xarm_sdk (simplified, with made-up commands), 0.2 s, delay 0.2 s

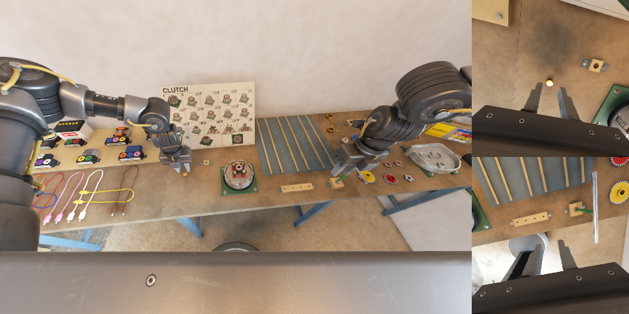R 384 -345 193, 0 0 -100, 12 -99 0, 30. L 478 227 57, 0 0 -100, 11 -99 0, 32. Base. Head 0 54. Camera 123 -1 639, 58 0 -81, 0 -100 0
right.set_servo_cartesian([384.3, -344.6, 192.7, -179.8, -0.2, 6.7])
right.set_gripper_position(234)
left.set_servo_cartesian([477.6, 227.2, 56.7, -179.8, 0.0, 6.0])
left.set_gripper_position(245)
base.move(0.0, 0.0, 0.0)
head.move(-0.1, 54.3)

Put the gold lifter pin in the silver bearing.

right.set_servo_cartesian([384.1, -344.1, 192.8, -179.9, -0.2, 6.7])
left.set_servo_cartesian([476.1, 228.0, 34.1, -179.9, 0.0, 6.1])
